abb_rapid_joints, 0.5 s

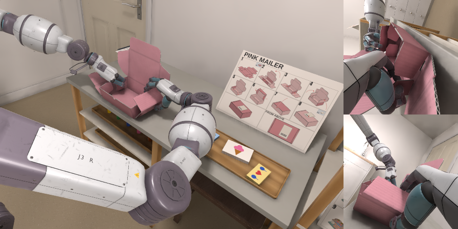R joints 73 37 -50 73 138 -65 -89, 770 -81 77, 0 72 -70, 3 70 72, 68, tips 21 8 153, 30 93 154, 6 99 154. L joints 101 54 -97 101 84 -14 -65, 790 146 39, 69 -9 -72, 6 100 -7, 0, tips 24 -46 133, 28 -64 135, 8 -56 79. Torso joints 417. Base. Camera 135 -665 641, 64 47 -60, 64 -76 9
T_ROB_R: MoveAbsJ [73.5,36.5,-49.8,72.7,137.6,-64.5,-88.5], vmax, fine, tool0;
T_ROB_R: g_MoveTo 67.5;
T_ROB_R: Set_thumb [21.1,8.0,153.0];
T_ROB_R: Set_index [29.9,93.2,154.5];
T_ROB_R: Set_middle [5.6,98.6,154.2];
T_ROB_L: MoveAbsJ [100.8,54.1,-97.0,101.1,84.2,-13.6,-65.2], vmax, fine, tool0;
T_ROB_L: g_MoveTo 0.0;
T_ROB_L: Set_thumb [23.9,-45.8,132.7];
T_ROB_L: Set_index [28.1,-63.9,135.3];
T_ROB_L: Set_middle [8.5,-55.6,78.6];
Set_torso [417.2];
Set_base [0.0,0.0,0.0];

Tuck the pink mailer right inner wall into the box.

T_ROB_R: MoveAbsJ [75.9,37.1,-53.5,74.0,135.5,-62.2,-86.4], vmax, fine, tool0;
T_ROB_R: g_MoveTo 35.1;
T_ROB_R: Set_thumb [23.6,46.8,147.2];
T_ROB_R: Set_index [29.1,72.3,149.9];
T_ROB_R: Set_middle [5.6,83.6,151.7];
T_ROB_L: MoveAbsJ [100.7,53.8,-97.2,100.7,84.6,-13.7,-65.7], vmax, fine, tool0;
T_ROB_L: Set_thumb [26.7,-61.9,123.9];
T_ROB_L: Set_index [31.2,-48.2,124.8];
T_ROB_L: Set_middle [8.5,-55.7,78.6];
